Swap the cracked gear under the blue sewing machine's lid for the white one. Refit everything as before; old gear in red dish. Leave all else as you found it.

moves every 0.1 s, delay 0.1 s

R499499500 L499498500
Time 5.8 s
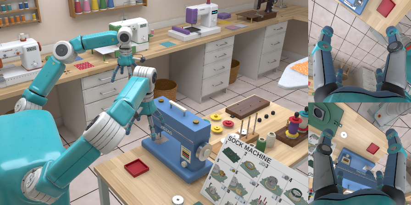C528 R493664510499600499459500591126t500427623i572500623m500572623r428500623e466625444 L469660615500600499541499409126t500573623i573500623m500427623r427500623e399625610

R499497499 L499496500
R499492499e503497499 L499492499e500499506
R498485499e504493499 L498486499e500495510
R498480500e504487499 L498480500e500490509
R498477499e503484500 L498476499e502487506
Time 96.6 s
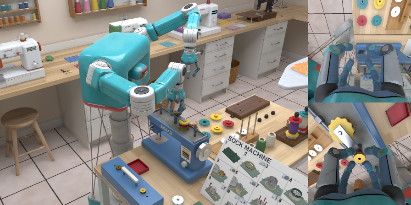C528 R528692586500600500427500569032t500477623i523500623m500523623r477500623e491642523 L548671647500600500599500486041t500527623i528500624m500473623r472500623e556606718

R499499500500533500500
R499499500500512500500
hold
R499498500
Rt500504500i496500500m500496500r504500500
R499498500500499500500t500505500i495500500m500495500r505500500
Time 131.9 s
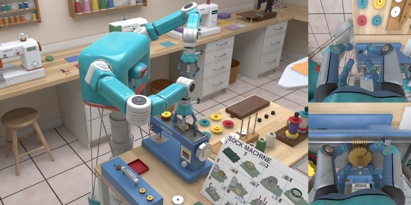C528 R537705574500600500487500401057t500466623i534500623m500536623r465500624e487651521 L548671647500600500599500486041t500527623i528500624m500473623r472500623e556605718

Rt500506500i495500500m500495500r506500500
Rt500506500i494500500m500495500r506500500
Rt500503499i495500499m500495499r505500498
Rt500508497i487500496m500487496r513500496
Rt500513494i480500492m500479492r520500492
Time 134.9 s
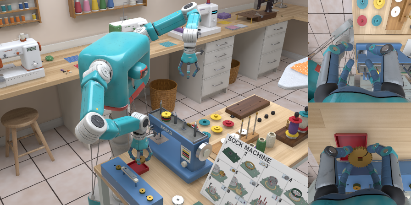C528 R484742560500600500486500401046t500471623i530500623m500531623r471500623e443661507 L548670647500600500599500486041t500527623i528500624m500473623r472500623e556605718

Ri479501492m501479492r520501493
Ri480501492m501479492r520501493
Ri480501492m501479492r520501493
Ri480501492m501479492r520502493
R499499500i480502492m501479492r520502492
R497503503i480502492m501479492r520502492
R492512509500499500500i480502492m501479492r520502492
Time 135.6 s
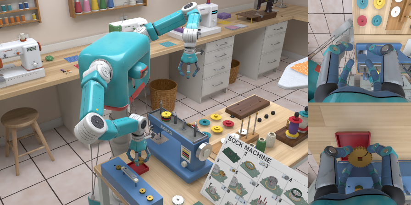C528 R483743560500600500486500401046t500471623i530500623m500531623r470500623e442662507 L548671647500600500599500486041t500527623i528500624m500473623r472500623e556605718

R491519510i480502492m501479492r520502492
R494523507i480502492m501479492r520502492
R498522503i480502492m501479492r520502493
R499518501i480502492m501479492r520502493
R500511501i480502492m501479492r520502492
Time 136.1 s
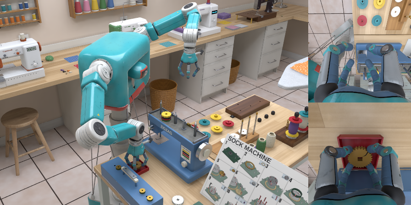C528 R480754563499600500487500401046t500471623i530500623m500531623r470500623e442671509 L548671647500600500599500486041t500527623i528500624m500473623r472500623e556605718

R499504500i480502492m501479492r520502492
Ri480502492m501479492r520502492
Ri480502492m501479492r520502493
Ri480502492m501479492r520502493
Ri480502492m501479492r520502493
Ri479502492m501479492r520502493
R500500500i480502492m501479492r520502493
Ri480502492m501479492r520502493
Ri480502492m501479492r520502493
Ri480502492m501479492r520502493
Ri480502492m501479492r520502493
Rt500509497i484502495m501484495r515502495
R500499500t500503499i494501499m500494499r505501499
Rt500499500i501500500m500501500r499500500
Rt500498500i502500500m500502500r498500500
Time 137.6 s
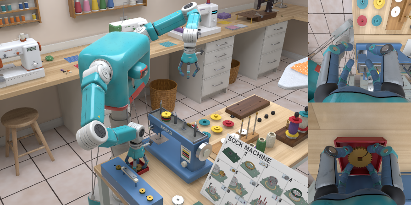C528 R480757563500600500487500401047t500471623i530500623m500531623r470500623e442672510 L548671647500600500599500486041t500527623i528500624m500473623r472500623e556605718

R499497500t500497500i503500500m500503500r497500500
R499488500t500496500i504500500m500504500r496500500
R502479499t500495500i505500500m500505500r494500500
R511480490500498499500t500496500m500503500
R522485479500496500500t500497500r497500500
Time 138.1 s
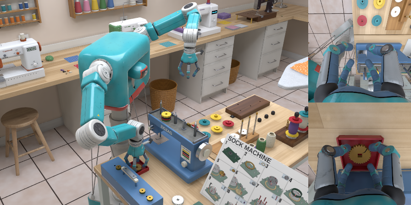C528 R480752563500600500487500401057t500465623i535500623m500536623r465500623e442670509 L548671647500600500599500486041t500527623i528500624m500473623r472500623e556605718

R534488467500495500500
R543488459500494500500
R544493454500491500500
R544499451500488500500
R543503450500488500500
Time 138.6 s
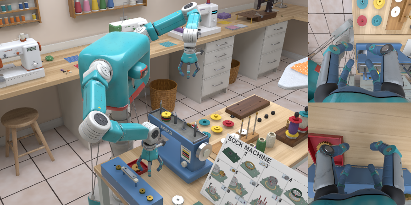C528 R499747545500600500498500400061t500463623i537500623m500537623r462500623e447659506 L548671647500600500599500486041t500527623i528500624m500473623r472500623e556605718

R542504450500488500500
R540505450500488499500
R537506452499489499500
R529505462499492500500
R520503473499495500500
